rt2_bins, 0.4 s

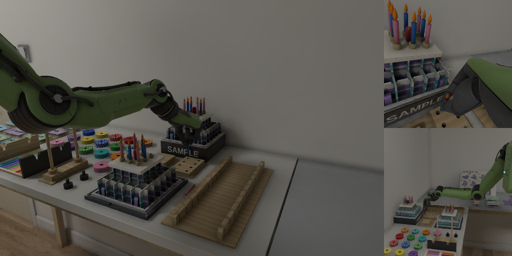R 639 -402 73, 29 13 -95, 61 -79 8, 0, tips 14 37 125, 16 56 126, 7 44 66, -10 41 59. Base. Camera -100 -729 367, 88 37 -29, 39 -92 0

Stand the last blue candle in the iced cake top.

0 80 138 171 127 127 115 255 128 128 128 128 128 128 128 128 128 128 128 128 128 128 128
